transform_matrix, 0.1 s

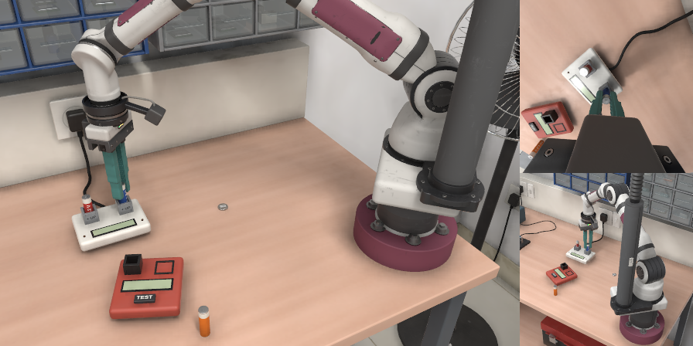R 485 110 73, 0 0 -100, 5 -100 0, 13. Camera 49 711 567, 24 -80 -55, -95 -30 1
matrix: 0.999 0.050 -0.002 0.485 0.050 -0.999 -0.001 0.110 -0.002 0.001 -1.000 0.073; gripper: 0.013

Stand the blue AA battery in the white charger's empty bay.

matrix: 0.999 0.050 -0.001 0.484 0.050 -0.999 -0.001 0.109 -0.001 0.001 -1.000 0.056; gripper: 0.000
